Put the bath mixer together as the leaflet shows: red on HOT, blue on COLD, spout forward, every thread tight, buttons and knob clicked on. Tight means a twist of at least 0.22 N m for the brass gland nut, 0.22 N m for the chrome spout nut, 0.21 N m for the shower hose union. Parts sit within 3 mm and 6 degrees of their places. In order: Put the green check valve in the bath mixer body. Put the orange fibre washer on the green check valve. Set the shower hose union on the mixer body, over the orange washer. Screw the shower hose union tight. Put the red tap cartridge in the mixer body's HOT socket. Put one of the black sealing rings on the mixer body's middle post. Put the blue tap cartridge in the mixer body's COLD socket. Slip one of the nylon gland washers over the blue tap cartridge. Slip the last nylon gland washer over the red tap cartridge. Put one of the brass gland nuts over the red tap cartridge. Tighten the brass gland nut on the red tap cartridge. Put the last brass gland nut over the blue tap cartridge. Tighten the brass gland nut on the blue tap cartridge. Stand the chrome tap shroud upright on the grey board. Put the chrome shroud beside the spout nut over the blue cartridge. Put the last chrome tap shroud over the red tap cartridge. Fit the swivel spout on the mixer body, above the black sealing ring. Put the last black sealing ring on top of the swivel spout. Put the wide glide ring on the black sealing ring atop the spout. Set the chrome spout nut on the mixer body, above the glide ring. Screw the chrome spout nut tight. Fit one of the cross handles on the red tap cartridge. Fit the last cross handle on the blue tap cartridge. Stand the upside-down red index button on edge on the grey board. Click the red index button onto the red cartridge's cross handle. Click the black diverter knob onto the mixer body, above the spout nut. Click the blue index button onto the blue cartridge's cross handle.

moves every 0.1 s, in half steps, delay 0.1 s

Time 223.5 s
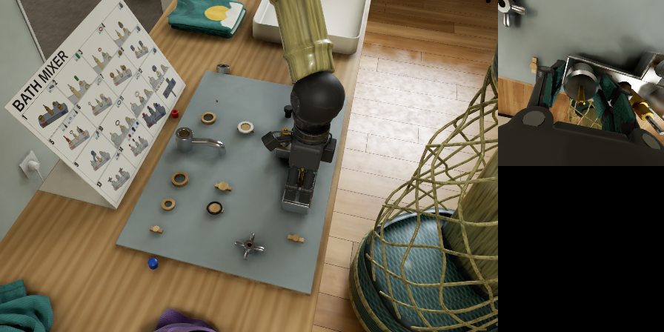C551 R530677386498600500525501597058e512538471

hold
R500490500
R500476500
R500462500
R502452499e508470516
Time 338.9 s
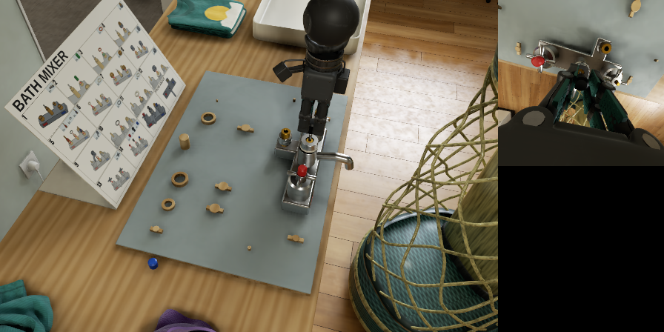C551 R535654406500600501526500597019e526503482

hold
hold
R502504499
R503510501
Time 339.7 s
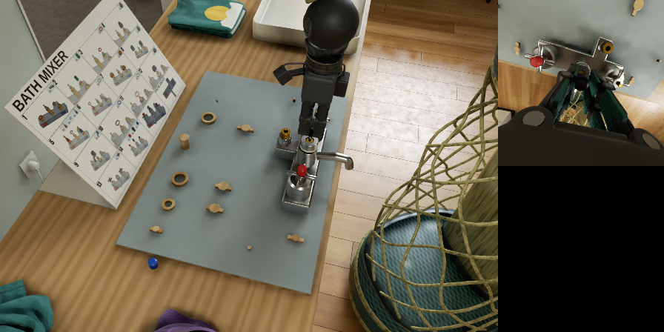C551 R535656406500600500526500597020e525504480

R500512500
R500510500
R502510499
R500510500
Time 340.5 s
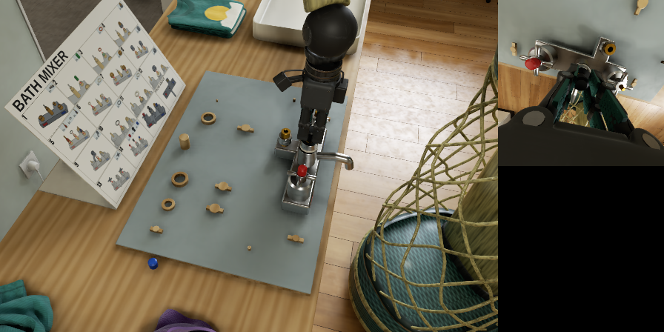C551 R535660406499600500526500597020e523507478

R500500500
hold
hold
hold
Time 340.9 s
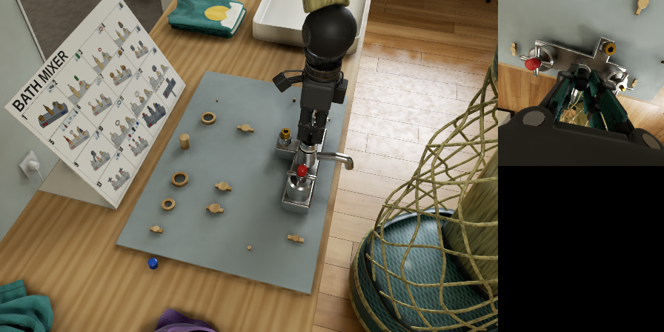C551 R535660406500600500526500597019e524506478

hold
hold
R501498502
hold
R501496502
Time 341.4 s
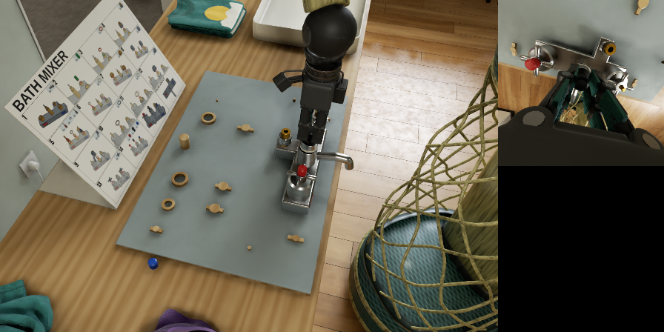C551 R535660406499600500526500597019e524506478

hold
hold
R500500500500500500500
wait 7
R500500500500500500512
R500498500
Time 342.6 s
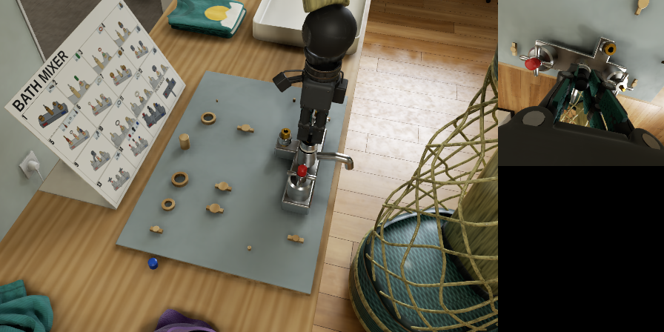C551 R535660406500600500526500597019e524506478

R502496499
R502496499
hold
hold
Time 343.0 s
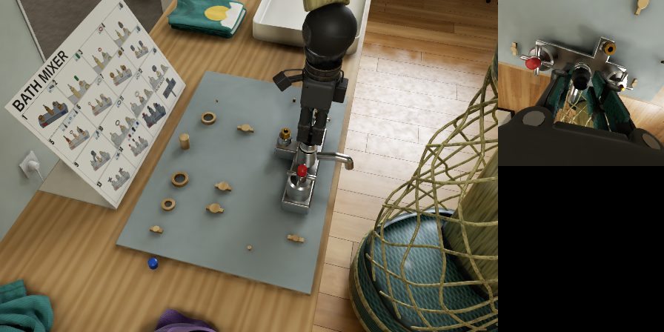C551 R535659406500600500526500597032e524506478

R500498500
R500484500
R499468498500502500503
R484462486500508500500
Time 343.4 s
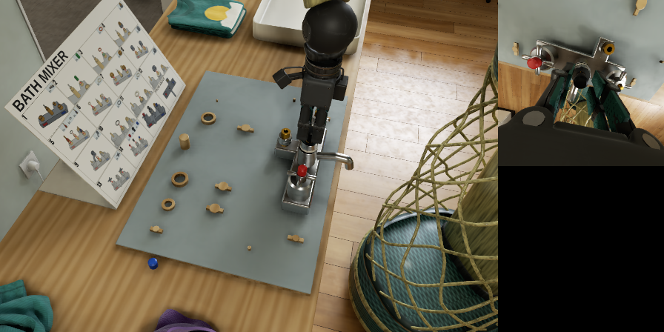C551 R535657406500600500526500597032e524505479

R466466472502516499500e504492507
R450480463502524499500e497504495
R444496460500530500500e492512479
R444508457500534500500e488518470
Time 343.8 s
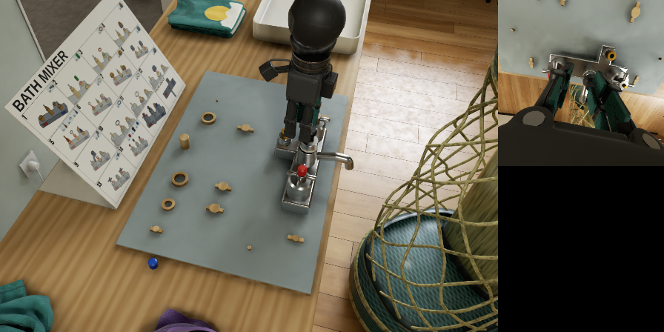C551 R527651400500600500540500592035e526503480

R444516457500534500500e485524465
R441522455498536501500e484528460
R438526454498536501500e482532457
R437530452499536503500e483536454
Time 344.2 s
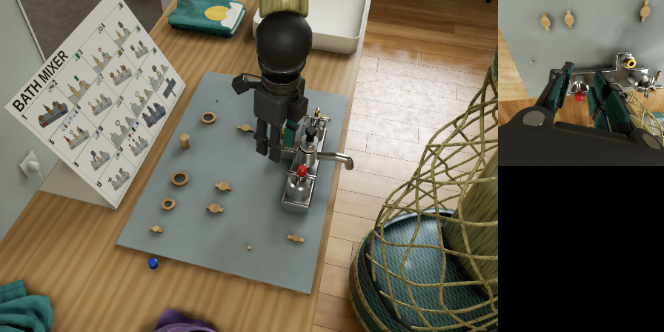C551 R514655390500600500563500578035e523508472

R437530452499534503500
R438528451498534501500
R437528452498536501500e486538455
R438530454499536503500e487542456
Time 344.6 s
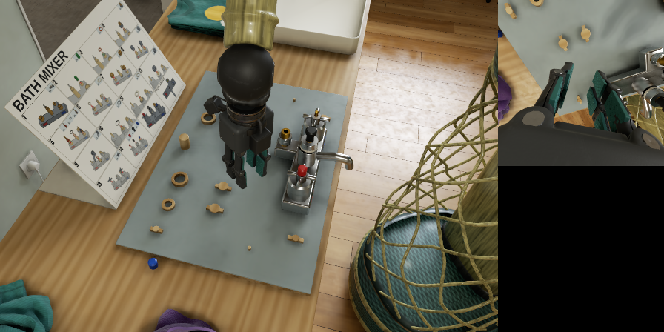C551 R500661380501600500581499558035e519516462

R438530454499534503500e488544455
R438528451498534501500e490544454
R437528452498536501500e492544453
R437528452501536502500e493548452
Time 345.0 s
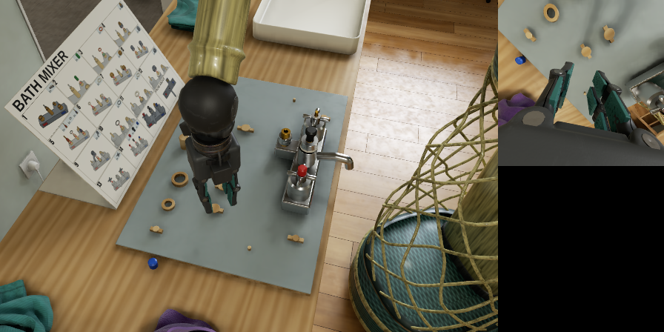C551 R486668369501600500594499534035e516526453

R437528452501536502500
R438530454499534503500
R438530454499534503500
R441528455499536503500e500558455
